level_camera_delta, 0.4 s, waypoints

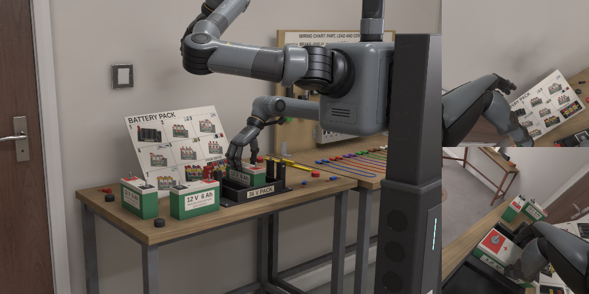R 82 438 1681, 1 100 0, -79 0 -61, 45, tips 16 16 124, 26 76 125, 6 77 125, -15 77 121. L -61 58 1720, 0 100 0, 69 0 -72, 96, tips 17 13 122, 29 -106 123, 6 -107 125, -18 -107 121. Base. Camera 538, 0 22 98, 100 0 0

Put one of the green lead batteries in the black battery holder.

R501499499500500500486t501509498i499494499m500496499r500499500 L493514489500506500494t500492502i499509501m500509500r501509500 B500500500
